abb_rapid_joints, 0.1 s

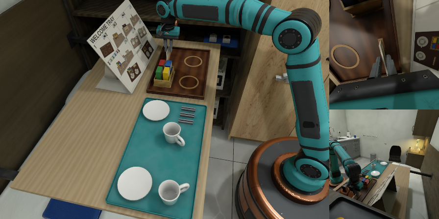R joints 24 24 76 0 79 62, 822 -344 62, 0 0 -100, 100 6 0, 15. Camera 544 644 727, 20 -64 -74, -96 -27 -4
MoveAbsJ [24.4,24.0,76.3,0.2,79.2,62.2], vmax, fine, tool0;
g_MoveTo 14.8;

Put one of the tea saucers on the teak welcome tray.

MoveAbsJ [24.4,23.9,75.2,0.2,80.4,62.2], vmax, fine, tool0;
